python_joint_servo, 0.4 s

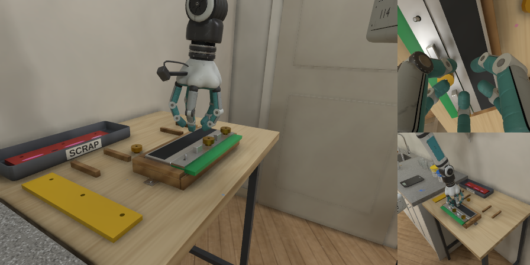R joints 19 39 122 0 14 74, 480 -142 98, 8 -3 -100, -4 -100 3, 41, tips 0 -28 146, 27 -9 147, 17 24 146, -17 24 146, -27 -9 146. Torso joints 882. Base. Camera 368 396 258, 18 -93 -32, -98 -20 3
arm.servo_j([0.326, 0.682, 2.130, -0.004, 0.239, 1.283])
arm.gripper.move(0.041)
arm.move_thumb(0.000, -0.028, 0.146)
arm.move_index(0.027, -0.009, 0.147)
arm.move_middle(0.017, 0.024, 0.146)
arm.move_ring(-0.017, 0.024, 0.146)
arm.move_little(-0.027, -0.009, 0.146)
torso.move(0.882)
base.move(0.000, 0.000, 0.000)

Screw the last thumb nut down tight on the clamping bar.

arm.servo_j([0.282, 0.758, 1.974, -0.002, 0.244, 0.505])
arm.move_middle(0.017, 0.023, 0.146)
arm.move_ring(-0.016, 0.024, 0.146)
